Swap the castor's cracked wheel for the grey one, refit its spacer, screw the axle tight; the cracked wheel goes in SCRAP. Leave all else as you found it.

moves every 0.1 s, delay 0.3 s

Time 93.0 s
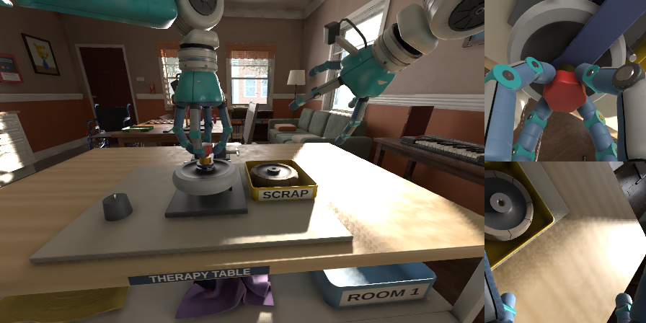C521 R547506351467560573591500541126t500418618i582500618m500582618r419500618e630472282 L485523331499600500515500599027t500520623i520500622m500479623r479500623e428471286

L500498498500560499500
L500498498500559499500
L500498498500559499500
L500498499500560498500
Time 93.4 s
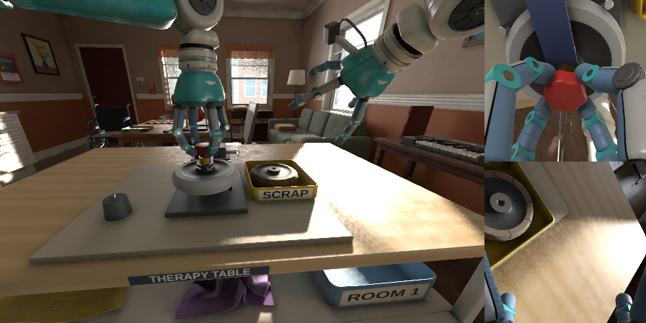C521 R547506351467560573591500541126t500418618i582500618m500582618r419500618e630472281 L485523331499600500585501552027t500520623i520500622m500479623r479500623e428471286

L500498499500560498500
L500498499500559499500
L500498499500560499500
L500498499500560499500
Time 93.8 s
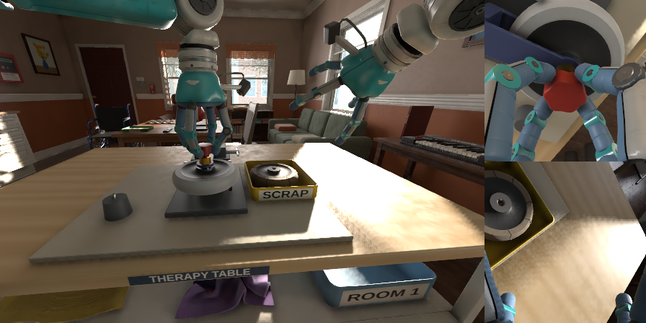C521 R547506351467560573591500541126t500418618i582500618m500582618r419500618e630472281 L485523331500600500595500468027t500520623i520500622m500479623r479500623e428471286

L499498499500560499500
L500498499500559499500
L500498499500560499500
L500498499500559499500
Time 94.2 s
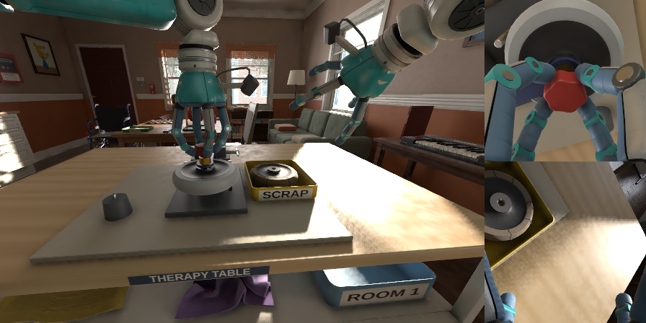C521 R547506351467560573591500541126t500418618i582500618m500582618r419500618e630472282 L485523331500600500536500407027t500520623i520500622m500479623r479500623e428472286

L500498499500555499500
L500498499500535500500
L500498499500514500500
hold
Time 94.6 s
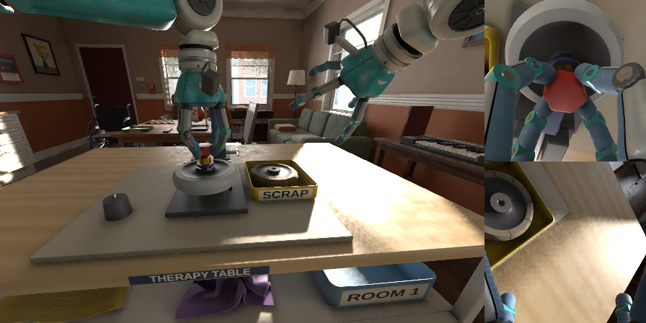C521 R544510353468560573592500540126t500418618i582500618m500582618r419500618e626475282 L482527334500600500451500413027t500520623i520500622m500479623r479500623e424476290

hold
L500498499500496500500t500487494i482500491m500519491r519500491
L500498499500489500500t500495498i493500497m500507497r507500497
L500498499500469501500t500501500i501500500m500499500r499500500
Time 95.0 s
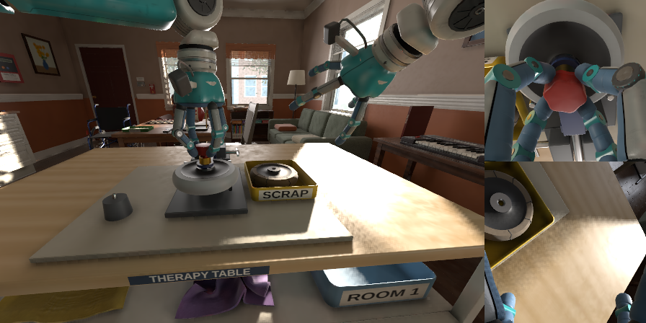C521 R547506351467560573591500541126t500418618i582500618m500582618r419500618e630472282 L485523331500600500427500431027t500520623i520500622m500479623r479500622e428472286

L500498499500450501500t500502500i502500500m500498500r498500500
L500498499500442501500t500503500i503500500m500497500r497500500
L500498499500440501500t500504500i504500500m500496500r496500500
L500498499500439501500t500504500i504500500m500496500r496500500
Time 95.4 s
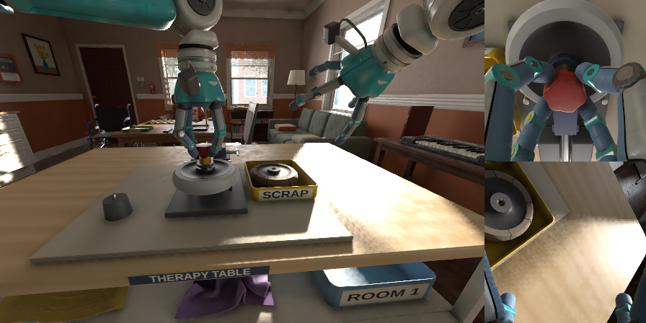C521 R547506351467560573591500541126t500418618i582500618m500582618r419500618e630472282 L485523331500600500444500417029t500521623i521500623m500478623r478500623e428472286

L500499499500439501500
L500499499500439501500t500502500
L500498500500439501500i501500500e499503499
L500498500500439501500
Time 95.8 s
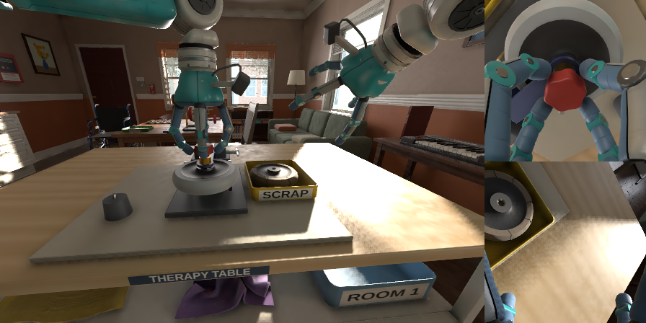C521 R547506351467560573591500541126t500418618i582500618m500582618r419500618e630472282 L485523331500600500527500404038t500525623i525500623m500474623r475500623e428471286

L500499499500440501500
L500499498500440501500
L500498498500439501500
L500498499500439501500
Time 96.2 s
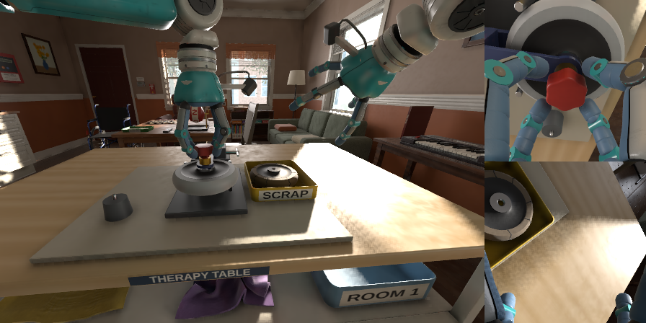C521 R544510353468560573592500540126t500418618i582500618m500582618r419500618e626476282 L482527334500600500592500460041t500527623i527500623m500473623r473500623e424476290

L501499499500439501500
L501499499500439501500
L500498499500439501500
L500498499500439501500
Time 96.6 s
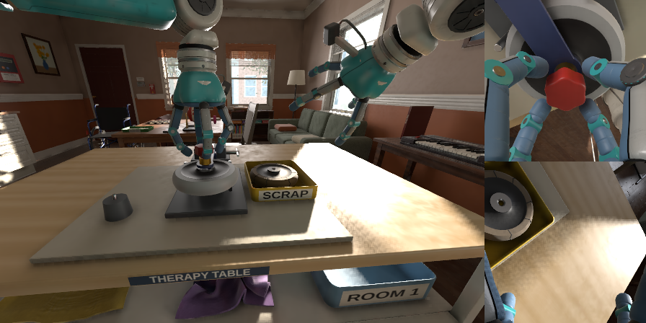C521 R544510353468560573592500540126t500418618i582500618m500582618r419500618e626476282 L482527334500600500589500546041t500527623i527500623m500473623r473500623e424475290

L500499499500440501500
L500499499500440501500
L500499499500439501500
L500498499500439501500
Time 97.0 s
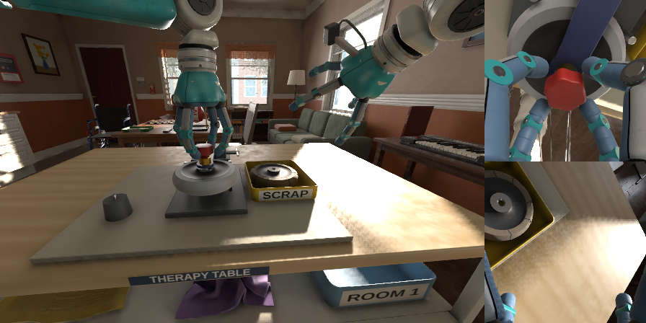C521 R547507351467560573591500541126t500418618i582500618m500582618r419500618e630472282 L485523331500600500518500598041t500527623i527500623m500473623r473500623e428471286

L500498499500439501500
L500498499500439501500
L500499499500439501500
L500498500500439501500
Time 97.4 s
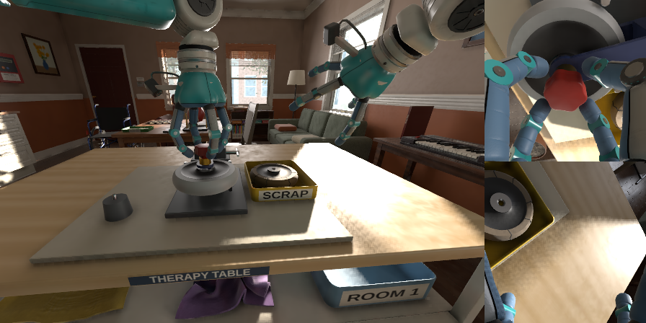C521 R547507351467560573591500541126t500418618i582500618m500582618r419500618e630472282 L485523331500600500435500576041t500527623i527500623m500473623r473500623e428470286

L500498500499443501500
L500499499499464500500
L500499498500486500500
hold
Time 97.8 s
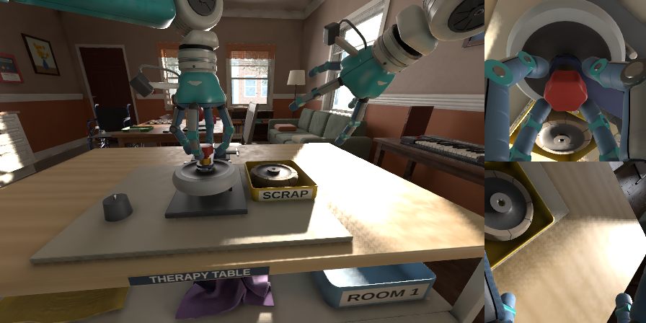C521 R547507351467560573591500541126t500418618i582500618m500582618r419500618e630472282 L485523331500600500400500497041t500527623i527500623m500473623r473500623e428469286

hold
L500499499500503500500t500496500i496500500m500504500r504500500
L500499499500507500500t500495500m500505500
L500499499500512500500t500495500i496500500r505500500
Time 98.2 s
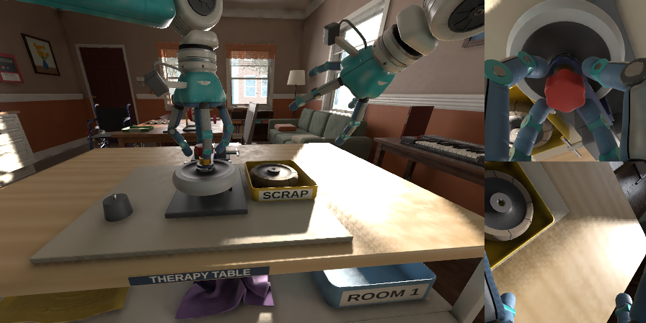C521 R547507351467560573591500541126t500418618i582500618m500582618r419500618e630472282 L485523331500600500406500465041t500527623i527500623m500473623r473500623e428469286

L501498499500519500500t500495500i495500500m500505500r505500500
L501498499500534499500t500495500m500505500r505500500
L500499499500548499500t500499500i495500500m500501500r501500500
L500499499501555499500t500494497i493500497m500508497r508500497
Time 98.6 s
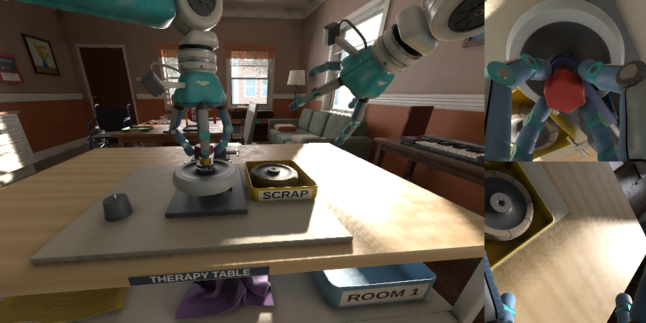C521 R547507351467560573591500541126t500418618i582500618m500582618r419500618e630472282 L485523331500600500403500474033t500523623i524500623m500476623r476500623e428469286

L501499499501557499500t500484491i478500488m500523488r523500488
L500499499500557499500t500475485i468500478m500533478r534500478
L500498499500557499500t500480490i474500485m500527484r528500484
L501498499500557499500t500481490r527500484
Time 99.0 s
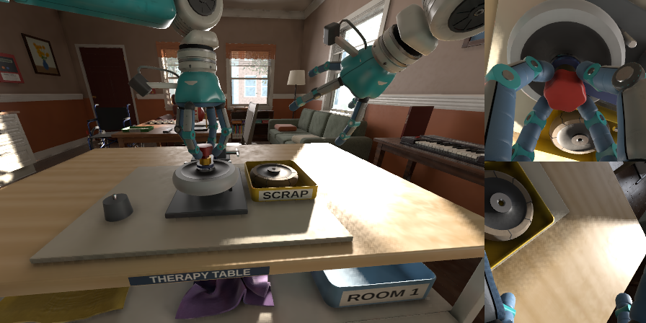C521 R544510353468560573592500540126t500418618i582500618m500582618r419500618e626476282 L482527334500600500407500537030t500522624i521500623m500478624r478500624e424473290

L501498499500557499500
L501498499501557499500
L501498499501557499500
L500498499500556499500t500480489i473500484m500528483r528500483
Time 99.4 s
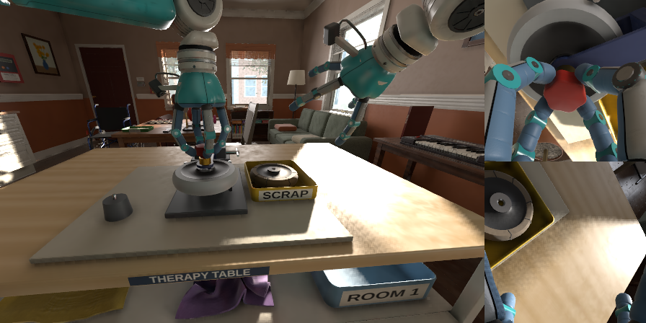C521 R547507351467560573591500541126t500418618i582500618m500582618r419500618e630472282 L485524331500600500464500593027t500520623i520500622m500479623r479500623e428470286

L500498499500556499500t500481490i475500485m500527484r527500484
L500498499500556499500
L500498499500557499500
L500498499500558499500
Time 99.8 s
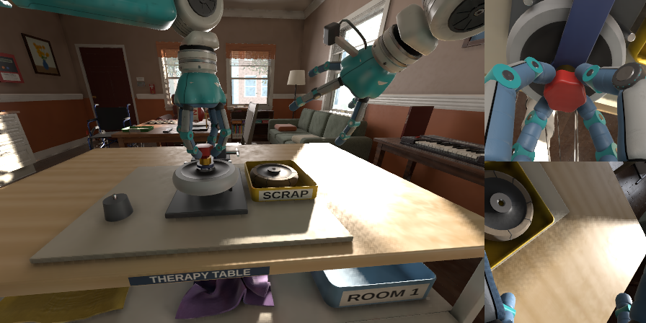C521 R547507351467560573591500541126t500418618i582500618m500582618r419500618e630472282 L485524331500600500545500589027t500520623i520500622m500479623r479500623e428471286

L500498499500557499500
L500498498500556499500
L500498499500555499500
L500498499500546499500
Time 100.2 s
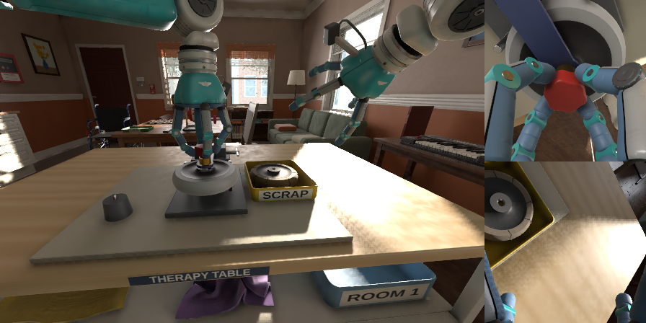C521 R547507351467560573591500541126t500418618i582500618m500582618r419500618e630472282 L485524331500600500596500527027t500520623i520500622m500480623r479500623e428471286

L500498499500535499500t500480489i473500484m500528483r529500482
L500498499500530499500
L500498499500529499500t500477487i470500481m500531480r532500479
L500498499500529500500t500475485i467500478m500534477r535500476
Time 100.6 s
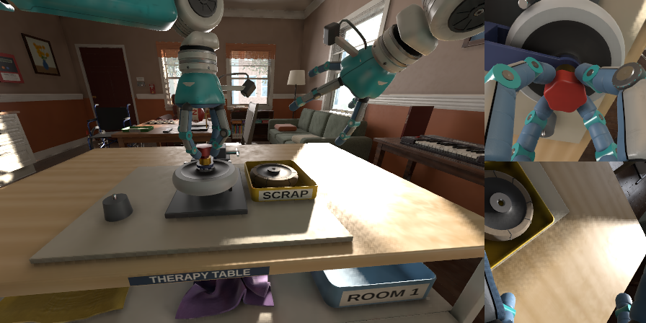C521 R547507351467560573591500541126t500418618i582500618m500582618r419500618e630472281 L485524331499600500588500453027t500520623i520500622m500480622r479500623e428471286

L500498499500529500500t500474484i466500476m500535475r536500474
L500498499500530499500
L500498499500530499500
L500498499500530500500
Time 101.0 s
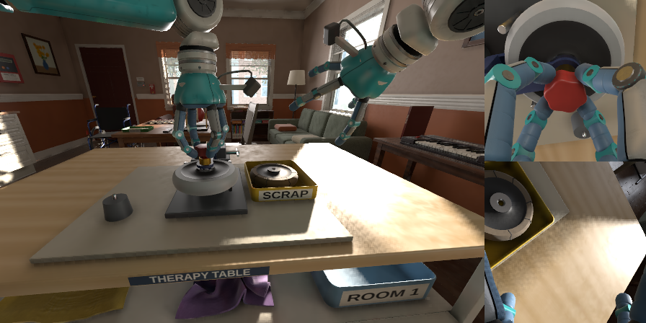C521 R547507351467560573591500541126t500418618i582500618m500582618r419500618e630472282 L485524331500600500561500420027t500520623i520500622m500480622r479500623e428472286

L500498499500529500500
L499498499500522499500
L500498499500515499500
L500498499500512500500
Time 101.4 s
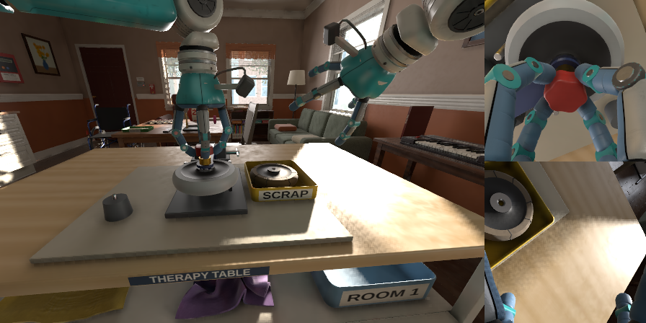C521 R547507351467560573591500541126t500418618i582500618m500582618r419500618e630472282 L485524331500600500523500403027t500520622i519500622m500480622r479500623e428472286

L500498499500498500500
hold
hold
hold
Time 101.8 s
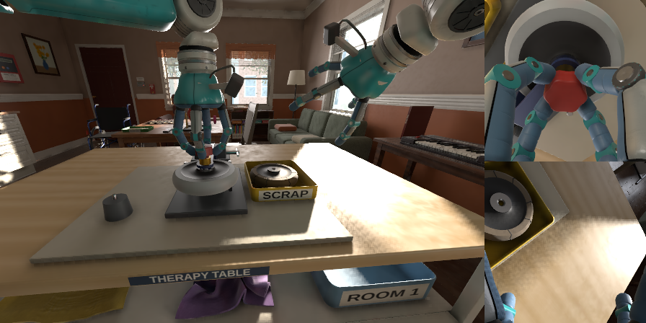C521 R547507351467560573591500541126t500418618i582500618m500582618r419500618e630472282 L485524331500600500499500400027t500520623i520500622m500480622r480500623e428472286

hold
L500497499t500480489i473500484m499528483r529500482
L500494499t500493497i490500496m500511496r511500496
L500484499t500501500i501500500m500499500r499500500
L499471499501501500500t500502500i502500500m500498500r498500500
L493461496504500499500t500503499i502500499m500497499r497500499
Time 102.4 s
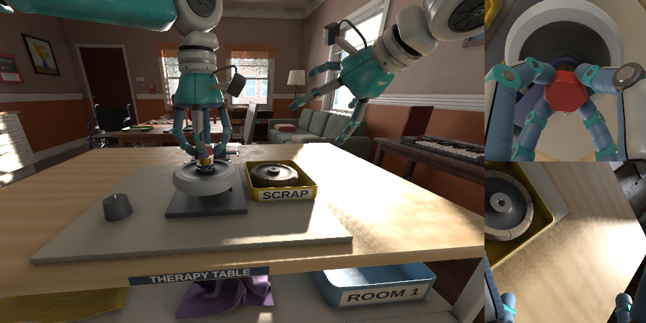C521 R547507351467560573591500541126t500418618i582500618m500582618r419500618e630472282 L485524331500600500505500400027t500520623i520500622m500479622r479500623e428472286

L485462492508498498500t500508500i508500500m500492500r492500500
L475471490512496497500t500516501i516500501m500484501r484500501
L469479488516494497500t500522501i523500501m500477501r477500501
L467483486517493496500
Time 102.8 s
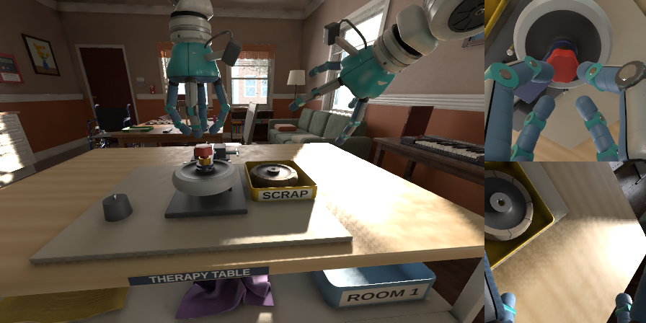C521 R543506352468560573591500540126t500418618i582500618m500582618r419500618e626472282 L480512332501600504505504400032t500523622i522500622m500477622r477500623e422466288

L468484485517494496500i513500500
L468485484517494496500
L468485485517494496500t500502500
L468485486517494496500
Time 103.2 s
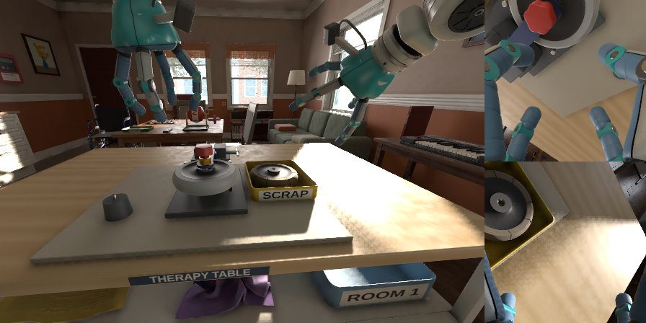C521 R547507351467560573591500541126t500418618i582500618m500582618r419500618e630472282 L471503326505596527515526405074t500544623i543500623m500457624r456500624e406461280

L468485485517494496500
L468484486517494496500
L470486487516494497500
L477489489513495497500
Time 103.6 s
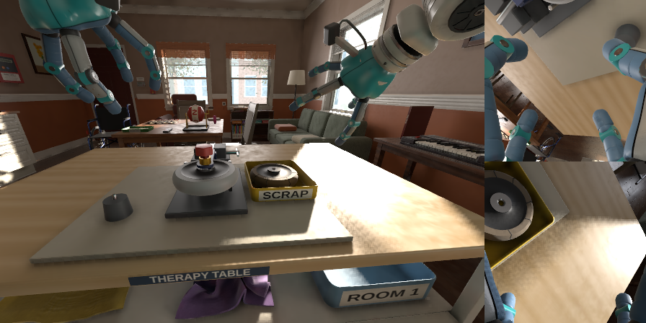C521 R544510353468560573592500540126t500418618i582500618m500582618r419500618e626476282 L454500323508586551524548416080t500547623i547500623m500454623r453500624e384463272

L485492492509497498500
L492495496504498499500
L497497499501499500500
hold
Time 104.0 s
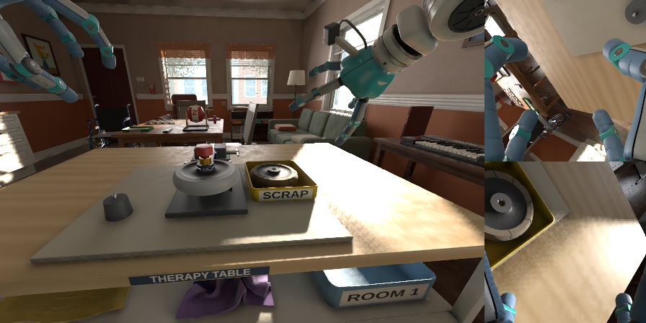C521 R543506352468560573591500540126t500418618i582500618m500582618r419500618e626472282 L442492317507572569533563430080t500547623i547500623m500454623r453500624e371458257

hold
hold
hold
hold
